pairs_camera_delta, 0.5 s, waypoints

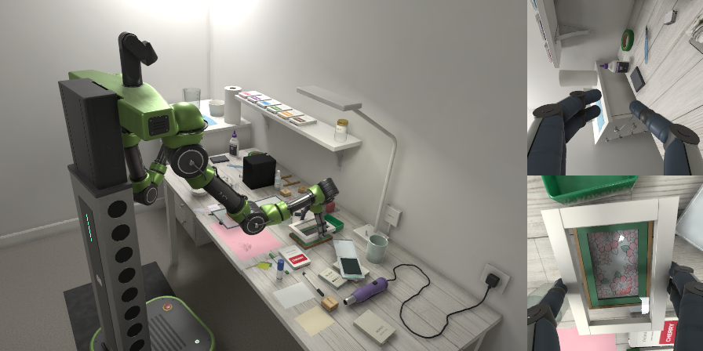R 215 228 1679, -2 89 45, 56 39 -73, 122, tips 0 -69 146, 12 70 147, -12 70 147. L -351 -177 2003, 39 -6 92, -20 97 15, 36, tips 0 27 145, 12 -26 147, -12 -26 146. Base. Camera 1024, 5 -89 -46

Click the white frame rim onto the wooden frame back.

R: position x=+0 y=+25 z=+12 rotation rx=-0.4 ry=+1.1 rz=-2.2 grip=-15 thumb thumb_x=+0 thumb_y=+50 thumb_z=+2 index index_x=+0 index_y=-43 index_z=+3 middle middle_x=+0 middle_y=-45 middle_z=+3 | L: position x=+0 y=+0 z=+0 rotation rx=-0.1 ry=+0.0 rz=+0.0 grip=+1 thumb thumb_x=+0 thumb_y=+0 thumb_z=+0 index index_x=+0 index_y=+0 index_z=+0 middle middle_x=+0 middle_y=+0 middle_z=+0 | base forward=+0 left=+0 turn_left=+0.0
